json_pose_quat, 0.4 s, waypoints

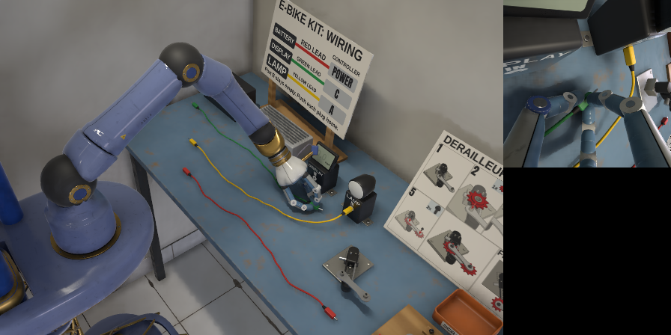R 617 -191 866, 25 -63 -74, -71 -64 30, 7, tips 0 -13 145, 7 4 143, -11 8 145. Base. Camera -111 -826 1882, 46 57 -68, 79 -62 1
{"arm": {"position": [0.617, -0.191, 0.866], "rotation": [0.268, 0.871, -0.331, 0.246], "gripper": 0.007, "thumb": [0.000, -0.013, 0.145], "index": [0.007, 0.004, 0.143], "middle": [-0.011, 0.008, 0.145]}, "base": [0.000, 0.000, 0.000]}

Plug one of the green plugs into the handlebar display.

{"arm": {"position": [0.616, -0.191, 0.892], "rotation": [0.272, 0.869, -0.333, 0.245], "gripper": 0.000, "thumb": [0.000, -0.008, 0.143], "index": [0.006, 0.004, 0.143], "middle": [-0.007, 0.001, 0.142]}}
